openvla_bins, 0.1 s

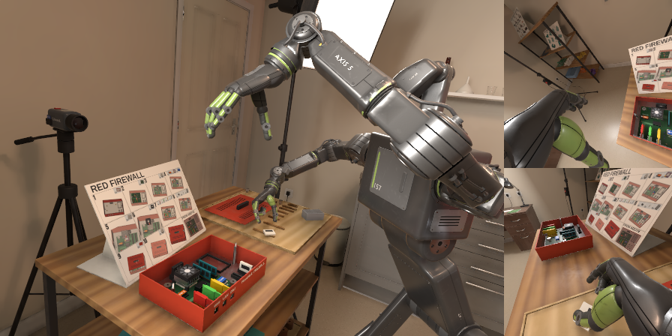R 58 201 1210, 19 90 -40, -91 0 -42, 35, tips 15 12 124, 15 81 125, 6 44 75, -10 40 66, -22 39 60. L -24 -71 620, -11 96 25, 97 4 25, 96, tips 15 12 123, 21 -106 124, 4 -106 125, -13 -107 122, -28 -104 102. Base. Camera 568, 11 -96 -25

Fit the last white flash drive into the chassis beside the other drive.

130 133 133 125 136 129 94 128 128 128 128 128 128 128 128 128 128 128 128 128 128 128 128 128 128 128 128 128 255 128 128 128 128 128 128 128 128 128 128 128 128 128 128 128 128 128 128
